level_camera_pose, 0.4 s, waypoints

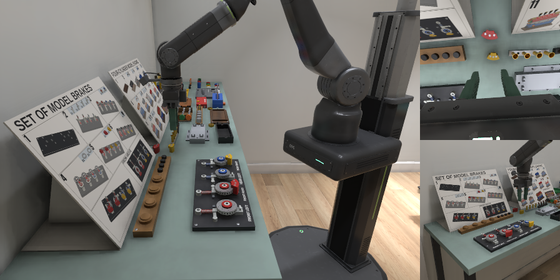R -120 302 868, 1 100 0, -2 0 100, 41. Base. Camera 405, 0 38 92, 100 0 0
R470576467501600500498500600041 B500500500

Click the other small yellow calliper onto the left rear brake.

R466578469500600500498500600041
